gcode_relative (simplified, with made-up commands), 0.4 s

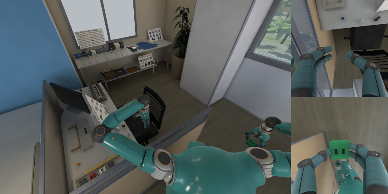R 246 -469 959, 0 -1 -100, -90 -43 1, 42, tips 0 -29 145, 12 30 146, -12 30 147. L 362 311 1072, 1 0 -100, 93 38 1, 36, tips 0 27 146, 12 -26 147, -12 -26 147. Base. Camera -188 296 1815, 75 0 -66, -2 -100 -3

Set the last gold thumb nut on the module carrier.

T1 G91 G1 X0.0 Y0.0 Z0.0 A0.0 B0.0 C0.0 S26.7
T2 G91 G1 X11.8 Y77.5 Z-49.7 A-0.2 B-0.2 C28.4 S36.5
